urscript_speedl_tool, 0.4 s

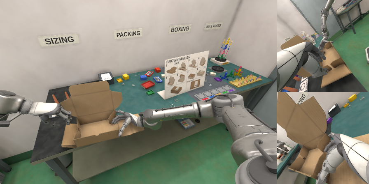R -140 591 468, -89 26 -38, -35 14 92, 104, tips 6 -34 120, 24 143 111, 7 86 135, -7 85 130. L -373 495 399, 23 97 8, -92 24 -30, 31, tips 15 -27 134, 25 -74 136, 7 -74 135, -11 -44 71. Base. Head -23 37. Camera 1447, 0 60 80, 100 0 0

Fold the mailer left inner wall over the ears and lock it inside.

speedl(in_tool([0.000, 0.000, 0.000, 0.00, 0.00, 0.00]), a=5) # right
rq_move(0) # right
set_thumb([0.000, 0.000, 0.000]) # right
set_index([0.000, 0.000, 0.000]) # right
set_middle([0.000, 0.000, 0.000]) # right
set_ring([0.000, 0.010, 0.005]) # right
speedl(in_tool([0.004, 0.001, -0.002, 0.00, 0.00, 0.00]), a=5) # left
rq_move(178) # left
set_thumb([0.000, 0.000, 0.000]) # left
set_index([0.000, 0.000, 0.000]) # left
set_middle([0.000, 0.000, 0.000]) # left
set_ring([0.000, 0.000, 0.000]) # left
set_base([0.000, 0.000, 0.000])
set_head([0.00, 0.00])
